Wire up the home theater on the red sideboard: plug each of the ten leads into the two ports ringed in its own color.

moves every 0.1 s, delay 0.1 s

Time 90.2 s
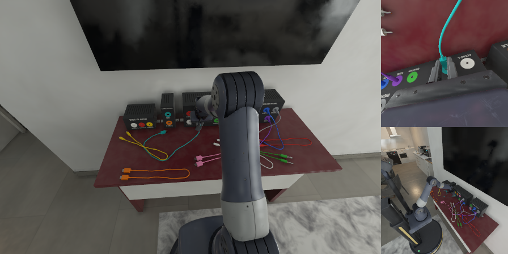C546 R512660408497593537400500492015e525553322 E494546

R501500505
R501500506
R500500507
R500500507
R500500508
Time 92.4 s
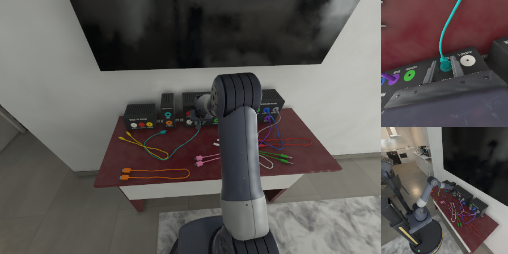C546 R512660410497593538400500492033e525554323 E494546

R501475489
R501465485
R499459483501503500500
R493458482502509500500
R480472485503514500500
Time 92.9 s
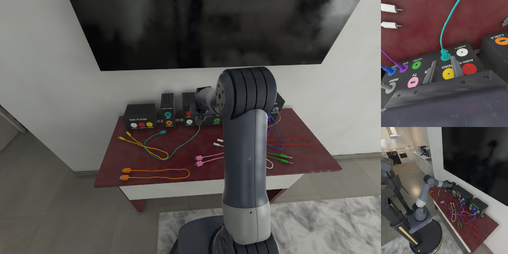C546 R511642403498592539400500496033e526544309 E494546

R464496492502517500500
R453514496500519500500
R451518498500520500500
R451517498500520500500
R451517497500520501500
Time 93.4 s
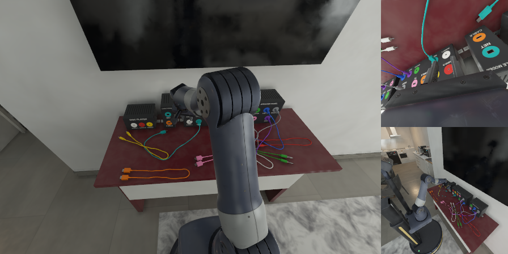C546 R490643400512591539404500529033e511549312 E494546

R451518497501521501500
R452517497502520500500
R455515498506517496500
R461513500513514490500
R471513503515511488500
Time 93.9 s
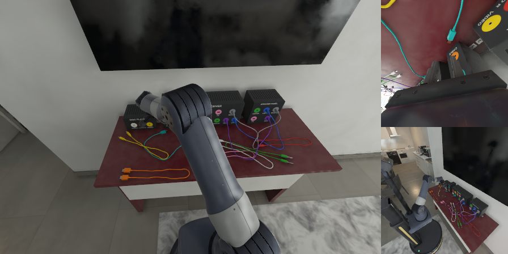C546 R464651399530588538421501561033e490565318 E494546

R484516507512507491500
R496515509507504495500
R503511507
R505506504
R504503501
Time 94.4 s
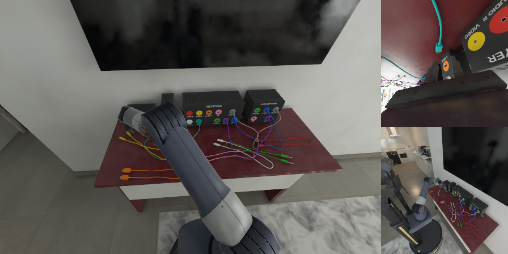C546 R458658402544576547427500569033e483575321 E494546

R502501500
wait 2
R501501499
hold
R502502499500502500500
R504506498500505500500
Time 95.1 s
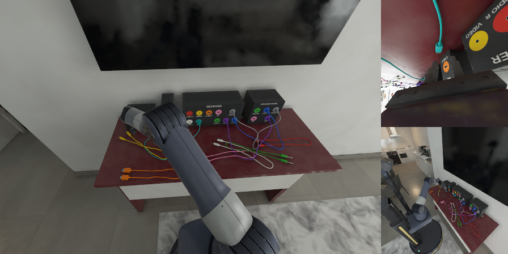C546 R459658403544577547427500569033e483575321 E494546

R504512497500507500500
R504517496500507500500
R503518497500505500500
R502516499
R501514499
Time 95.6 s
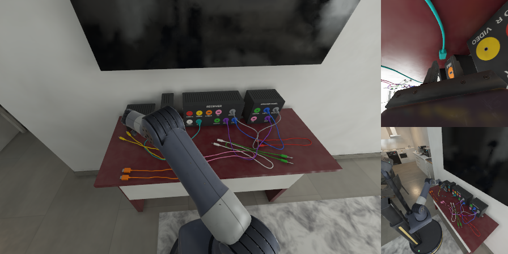C546 R460666402549577542435500576033e481581323 E494546

R501509499
R501505499
hold
hold
R501503500500500501467
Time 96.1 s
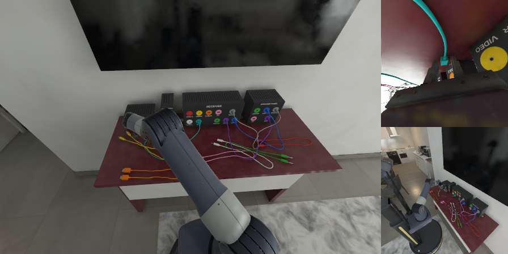C546 R460669402549576542435500576033e480582324 E494546

hold
hold
hold
R501503500500499500500
hold
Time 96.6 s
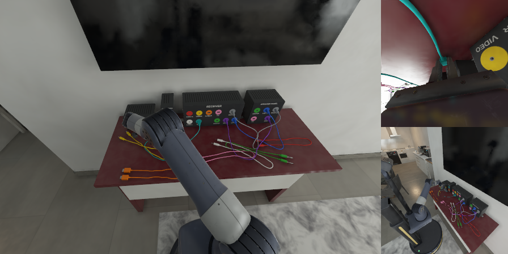C546 R460669402549576542435500576015e481582324 E494546

hold
hold
R501494499
R502484498499498501500
R504477496497491503500
R505477494494484506500
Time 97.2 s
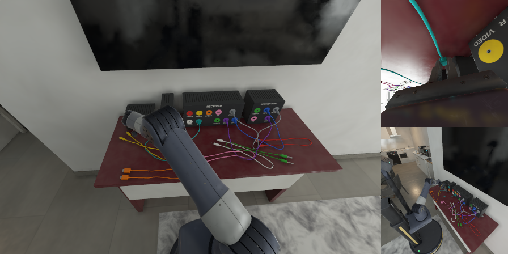C546 R461663401545578543430500572015e484576322 E494546

R506479492491480508500
R507482490489479509500
R508483489491477506500
R509483490495476503500
R509482491502476500500
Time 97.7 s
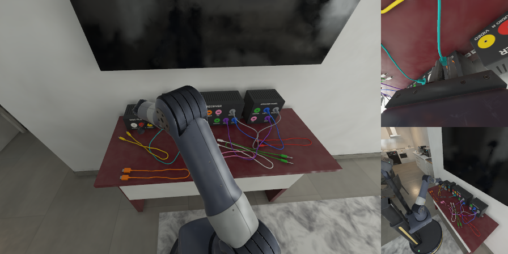C546 R464653396517589543407500537015e497557314 E494546

R510481493509476497500
R511479494514476497500
R511479497514478499500
R507487509509484500500
R502497521505490500500
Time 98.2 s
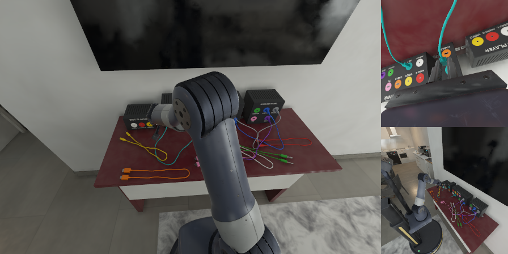C546 R469642396498578563400499497015e507546305 E494546

R499502520
R500502512
R500500505
R501501502
R501501501
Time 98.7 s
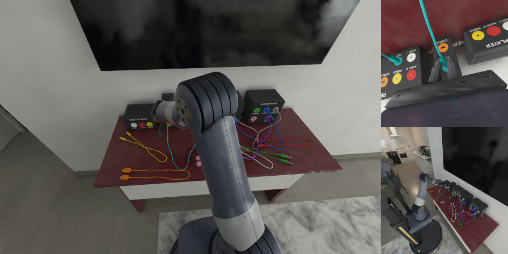C546 R469643402495576564400500493015e507548308 E494546

hold
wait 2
R501500500
R501500502
R501500504
R501500504
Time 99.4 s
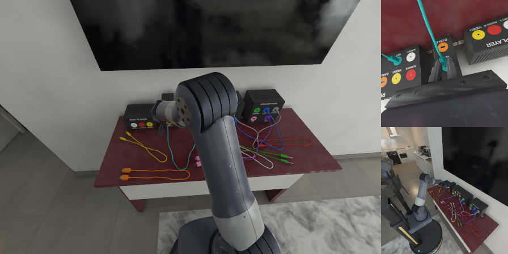C546 R469643403495576564400500493015e507548309 E494546

R501500504
R501500505
R500500505
R501500506501500500500
R501500507
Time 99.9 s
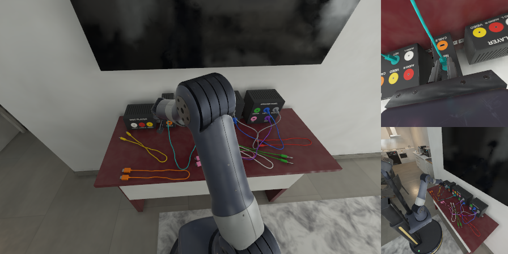C546 R469643406495577564400500493015e507549311 E494546

R501500507
R500500509
R500500510
R500500511
R500500511
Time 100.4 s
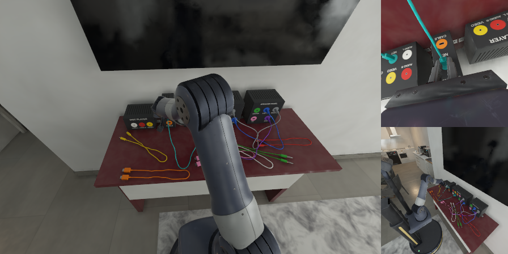C546 R468643408495577563400500493015e506551312 E494546

R500500512
hold
hold
R501500504
R501500498
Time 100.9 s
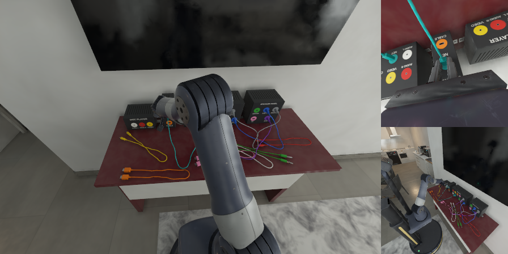C546 R468643408495577563400500493015e507550312 E494546

R501500497
R502500497
hold
hold
R501500499
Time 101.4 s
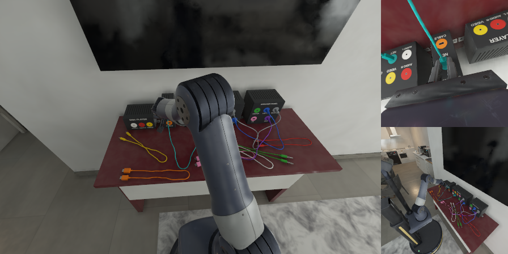C546 R469643407495576565400500493015e507550311 E494546

hold
hold
hold
R501500499
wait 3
R501500499500500500510
R501500499500500500508
